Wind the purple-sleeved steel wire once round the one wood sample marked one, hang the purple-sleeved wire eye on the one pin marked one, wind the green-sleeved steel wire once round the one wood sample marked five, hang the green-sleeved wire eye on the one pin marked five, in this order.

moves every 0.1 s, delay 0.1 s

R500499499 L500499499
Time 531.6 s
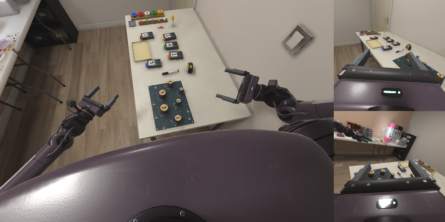C564 R560611338408507539534464587110e625537275 L426631341542509590591495458110e386591209

B500501497
B500502488
B499504475
B499506463
B498508453
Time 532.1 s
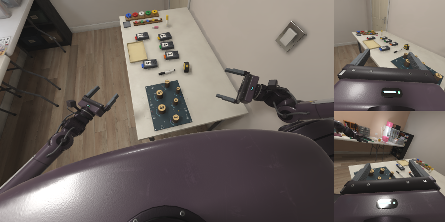C564 R560611338408507539534464587110e625537275 L426631341542509590591495458110e386591209

R499499498 B498510445
B498511436
B499512430
L499500499 B499513427
B498513425
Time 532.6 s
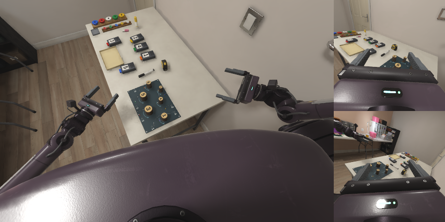C564 R560611338408507539534464587110e625537275 L426631341542509590591496458110e386591209

B498513425
B498512427
B498512431
B498511438
B499509446
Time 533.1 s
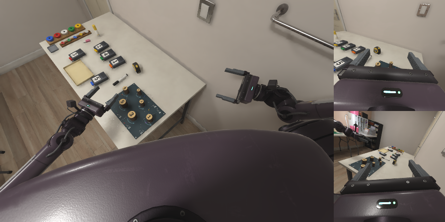C564 R560611338408507539534464587110e625537275 L426631341542509590591496458110e386591209

B499507455
B499506465
B499504476
B500502489
hold
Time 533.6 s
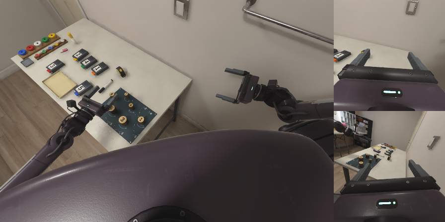C564 R560611338408507539534464587110e625537275 L426631341542509590591495458110e386591209

hold
hold
hold
L504508500492498496460
L508518501483496492460
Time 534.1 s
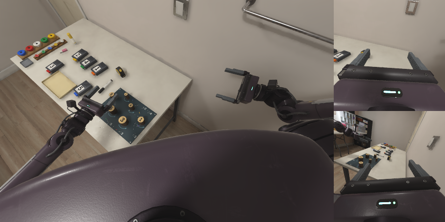C564 R560611338408507539534464587110e625537275 L427633341541512590591491459110e386591209

L511524501477494488460
L512528500472491486500
L512529496468488485500
L512527493467485484460
L511523490468481484460
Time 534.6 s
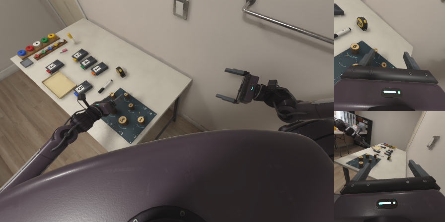C564 R560611338408507539534464587110e625537275 L433648340533549581587452494068e388595214

L510519487469479485460
L509517485471477487462
L509514484473474488500e519521517
L510511484475472489500e524524519
L510509484476472490500e528524523
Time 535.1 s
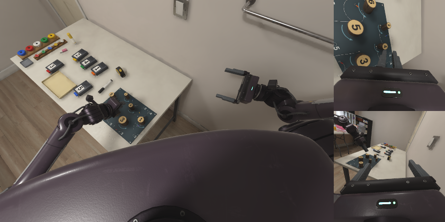C564 R560610338408507539534464587110e625537275 L439657333517580557560445558016e397605221

L510509484478471491500e533524524
L511508485481469492500e539524525
L513508486483468493500e545524525
L515509487485470494500e545519526
L514508490489477495500e514503529
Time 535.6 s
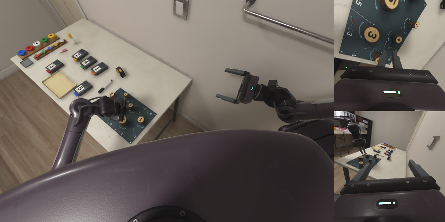C564 R560611337408507539534464587110e625537275 L446661325505594533507467594016e417617233

L511506493492485497500e469480536
L505507491492488498500e455468538
L502508489492488497500e466470533
L505507489493488497500e479476528
L509507488492486497500e486475531
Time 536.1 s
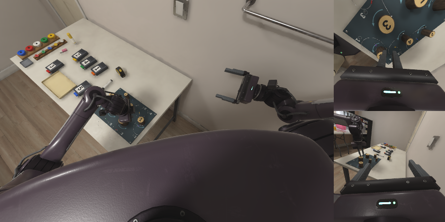C565 R560610337408507539534464587110e625536275 L451665321502598521482480596016e402604250

L514510485488480498500e491470540
L514513483486476499500e499472542
L512511484488478500500e504479534
L508507488492484500500e505487522
L503503494e504494510
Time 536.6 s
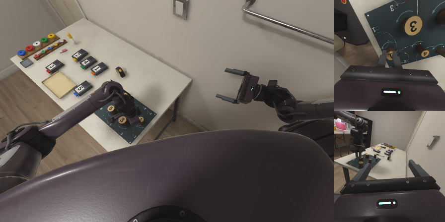C565 R559611337408507539534464587110e625536274 L457671314499600501447499585016e400592267

hold
L499499498499500500500
hold
hold
L495504497500506499508e494495500
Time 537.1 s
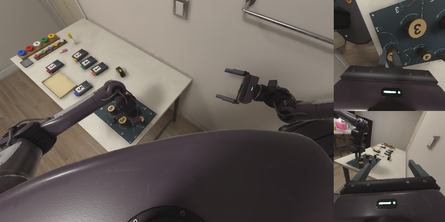C565 R559611337408507539534464587110e625537275 L457671313499600500446500584016e401591268

L490509494501511499500e489490499
L492519495501508500500e494491503
L498527498e503498505
L500530500e507505502
L500529499
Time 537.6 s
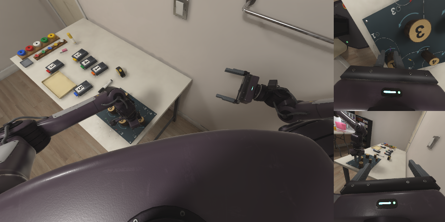C565 R560610337408507539534464587110e625536275 L455683312500600500455500590024e400589269

L500522498
L499514500500502500500
L496507503500510500500e504503501
L499500499500500500500
hold
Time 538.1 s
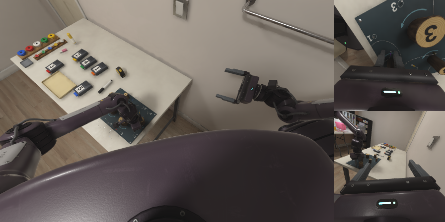C564 R559611337408507539534464587110e625536275 L455689312499600500456500590024e401591269

hold
hold
hold
L498500502500506499500
L496500504501513499500
L495500506501516500500
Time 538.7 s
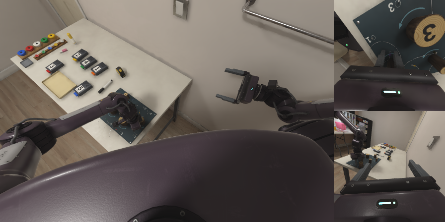C564 R559611337408507539534464587110e625537275 L454689313500600500465500594023e401591269

L495500508500517500500
L496500507500516500500
L497500504500514500500
L499500503500508500500
hold
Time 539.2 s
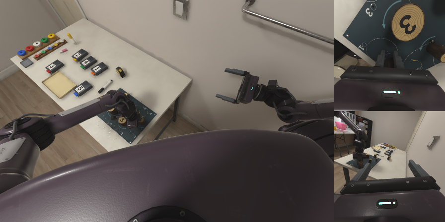C564 R559611337408507539534464587110e625537275 L452689316500600500490500600023e401588272

hold
L500500499
hold
L500500499501501499510
L499500496501503499500
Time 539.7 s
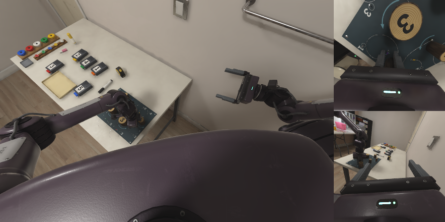C565 R559611337408507539534464587110e625537275 L453689317500600500491500600024e401588272

L499500494500505500500
L499500495
hold
L499500498
hold
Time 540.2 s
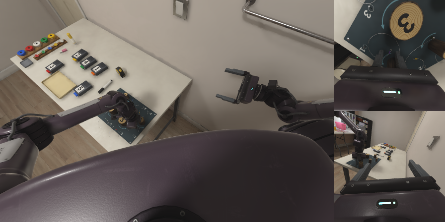C565 R559611337408507539534464587110e625536275 L452689315500600500496500600033e400588271

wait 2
L499500501500506500500
L499500504500511500466
L499500504500508500500
hold
L500501501
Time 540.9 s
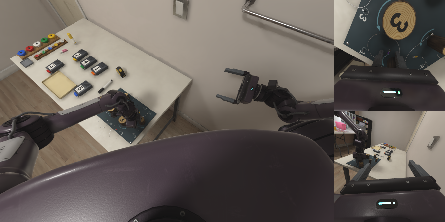C564 R559611337408507539534464587110e625537275 L452689316500600500506500600033e401587273

hold
hold
hold
hold
hold
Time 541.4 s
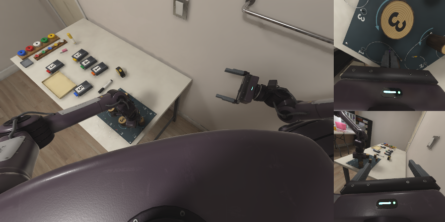C564 R559611337408507539534464587110e625537275 L452689317500600500506500600002e401587273

hold
L499491499500496500500
L499480498500492500500
L499471498501487500500
L500468495500483500500
